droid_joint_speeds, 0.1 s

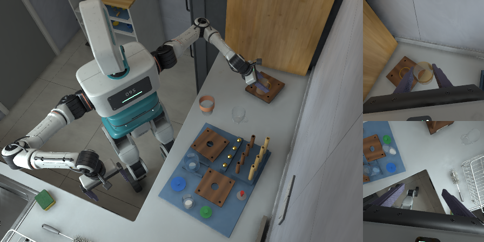R joints 121 55 -103 104 110 -98 49, 429 -272 1095, 0 0 -100, 0 -100 0, 128. L joints 111 117 -116 119 -138 71 -112, 322 665 940, 34 54 -77, 84 -53 0, 59. Torso joints 382. Base. Camera 981 -167 2198, -49 23 -84, 55 83 -10

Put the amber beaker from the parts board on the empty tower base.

[0.00, 0.00, 0.00, 0.00, 0.00, 0.00, 0.00, 0.00, -0.10, 0.23, 0.07, -0.44, 0.04, -0.28, -0.22, 0.59, -0.002, 0.000, 0.000, 0.00]
